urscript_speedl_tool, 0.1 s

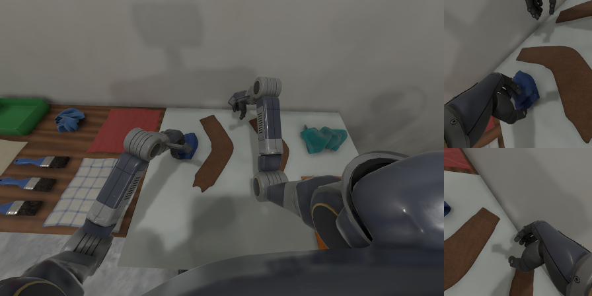R 74 530 528, -1 100 1, -42 -2 91, 36, tips 15 21 124, 21 72 126, 4 72 125, -13 73 122, -27 75 110. L -168 553 345, 0 100 0, -14 0 -99, 34, tips 15 -22 124, 21 -71 125, 4 -72 125, -13 -72 122, -28 -74 109. Base. Head -17 57. Camera 1432, 0 84 54, 100 0 0

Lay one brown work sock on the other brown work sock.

speedl(in_tool([0.000, 0.000, 0.000, 0.00, 0.00, 0.00]), a=5) # right
rq_move(158) # right
set_thumb([0.000, 0.000, 0.000]) # right
set_index([0.000, 0.000, 0.000]) # right
set_middle([0.000, 0.000, 0.000]) # right
set_ring([0.000, 0.000, 0.000]) # right
set_little([0.000, 0.000, 0.000]) # right
speedl(in_tool([0.096, 0.031, -0.014, 0.01, 0.00, 0.14]), a=5) # left
rq_move(164) # left
set_thumb([0.000, 0.000, 0.000]) # left
set_index([0.000, 0.000, 0.000]) # left
set_middle([0.000, 0.000, 0.000]) # left
set_ring([0.000, 0.000, 0.000]) # left
set_little([0.000, 0.000, 0.000]) # left
set_base([0.000, 0.000, 0.00])
set_head([0.00, 0.00])
